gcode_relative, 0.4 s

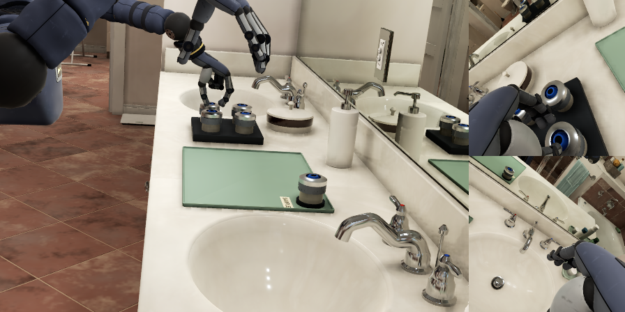R 390 -419 336, 0 0 -100, 98 -20 0, 96, tips 15 -12 123, 21 106 124, 4 106 125, -13 107 122, -28 104 102. L 516 316 105, 1 0 -100, -99 -12 -1, 26, tips 15 -26 124, 24 -68 125, 7 -68 125, -10 -40 66, -22 -39 59. Base. Camera 202 -1426 497, 21 93 -29, 98 -19 8

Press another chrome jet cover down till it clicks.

T2 G91 G1 X-4.4 Y0.6 Z-17.1 A0.0 B0.0 C0.0 S26.8
